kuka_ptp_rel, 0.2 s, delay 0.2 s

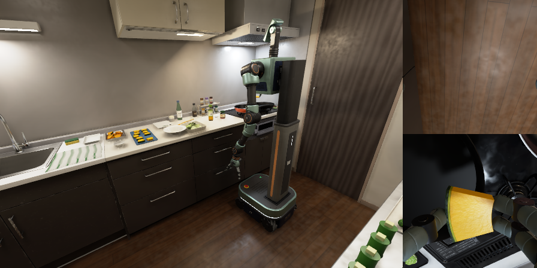R joints 38 41 74 36 -110 -67, 549 -521 1045, 8 1 -100, 55 83 5, 43, tips 0 -30 145, 12 29 146, -12 29 146. L joints -17 6 43 -1 -20 1, 139 315 504, 10 10 -99, -99 4 -9, 126, tips 0 75 145, 12 -74 147, -12 -74 147. Torso joints 796. Base. Camera -714 1209 1359, 77 -52 -36, -58 -81 -6

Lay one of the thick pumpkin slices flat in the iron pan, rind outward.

R: PTP_REL {A1 -3.20, A2 4.44, A3 -2.84, A4 2.75, A5 2.58, A6 0.00}
R: GRIP(28.1)
